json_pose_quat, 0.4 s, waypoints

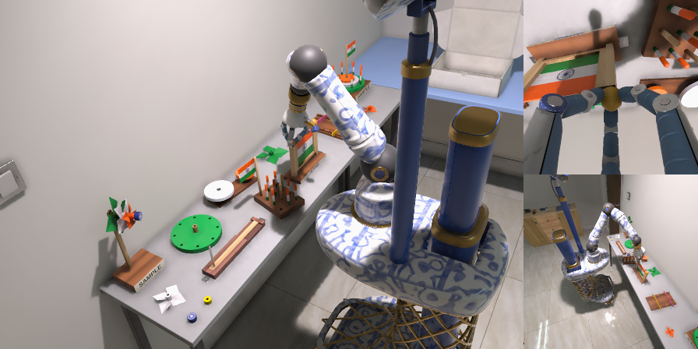R 473 -196 175, 25 -4 -97, 66 74 14, 17, tips 0 -17 145, 16 9 145, -13 8 144. Base. Camera -331 1031 1106, 50 -64 -59, -83 -55 -11
{"arm": {"position": [0.473, -0.196, 0.175], "rotation": [0.126, 0.359, 0.924, 0.027], "gripper": 0.017, "thumb": [0.000, -0.017, 0.145], "index": [0.016, 0.009, 0.145], "middle": [-0.013, 0.008, 0.144]}, "base": [0.000, 0.000, 0.000]}

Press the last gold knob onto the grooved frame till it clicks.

{"arm": {"position": [0.472, -0.195, 0.160], "gripper": 0.015, "thumb": [0.000, 0.009, 0.129], "index": [-0.015, -0.013, 0.118], "middle": [0.016, -0.007, 0.122]}}
